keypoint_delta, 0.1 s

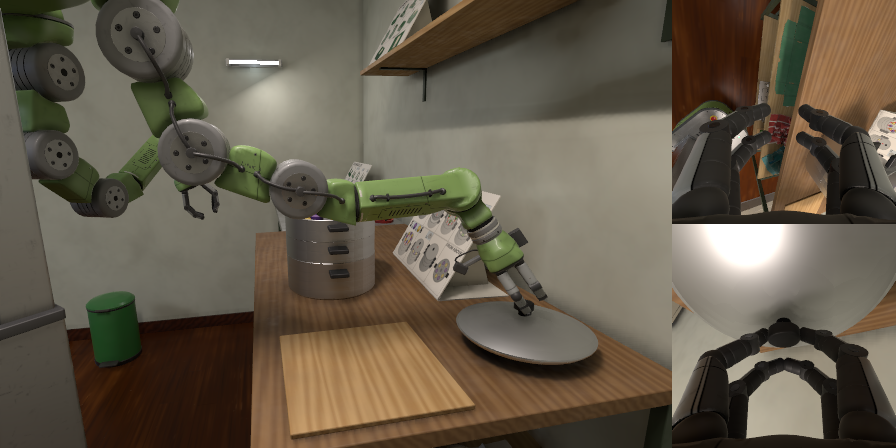R 372 305 687, 56 82 -13, 22 0 98, 28, tips 18 -22 146, 18 23 146, -18 5 140, -18 -5 140. L -427 218 1231, 37 92 14, 86 -40 33, 30, tips 18 23 147, 18 -23 146, -18 -23 147, -18 23 146. Base. Camera 1242, 0 21 98, 100 2 0

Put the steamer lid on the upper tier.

R491446505505501519497501491t500526488i500463482m500482490r500518490 L499500500500500500500500500t500501500i500500500m500500500r500500500 B500500500
